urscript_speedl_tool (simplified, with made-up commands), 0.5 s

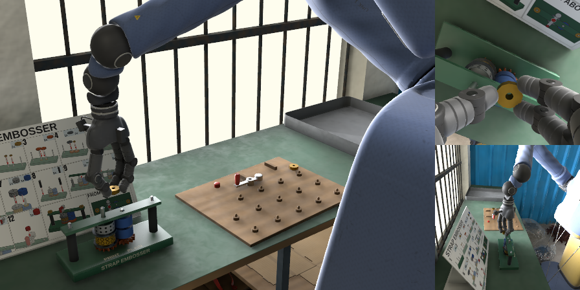R -250 593 1128, 1 100 0, 53 -1 85, 18, tips 0 -22 176, 15 20 178, -15 18 178. Camera 1581, 0 40 92, 100 0 0

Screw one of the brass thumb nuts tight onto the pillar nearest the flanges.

speedl(in_tool([0.030, -0.211, -0.025, 0.00, 0.00, -0.91]), a=5)
rq_move(250)
set_thumb([0.000, 0.000, 0.000])
set_index([0.000, 0.000, 0.000])
set_middle([0.000, 0.000, 0.000])
